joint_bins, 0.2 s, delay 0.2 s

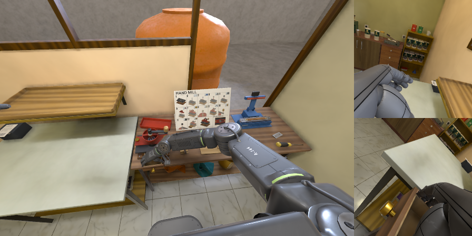R joints 64 10 -109 71 95 -27 -38, 442 88 54, 2 0 -100, -1 100 0, 81, tips 14 -20 99, 18 95 101, 4 94 104, -10 94 100, -24 87 86. L joints 13 142 -4 142 -111 78 6, 398 422 551, 79 25 -56, 30 -95 0, 81, tips 13 10 103, 18 -89 104, 3 -89 105, -11 -90 102, -24 -88 86. Torso joints 847. Base. Head -9 46. Camera 133 -10 739, 69 -11 -72, -15 -99 0

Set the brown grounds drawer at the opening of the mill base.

127 128 129 126 128 129 127 255 127 128 128 128 128 128 128 128 128 128 128 128 128 128 128 128 128 128 128 128 128 128 255 128 128 128 128 128 128 128 128 128 128 128 128 128 128 128 128 128 128 128 128 128
